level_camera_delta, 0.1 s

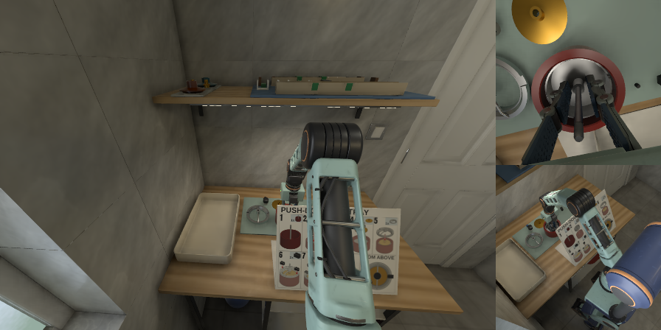R 196 633 565, 1 100 1, 100 -1 -8, 28. Base. Camera 687, 0 52 85, 100 0 0

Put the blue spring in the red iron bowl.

R500471500500500500500 B500500500
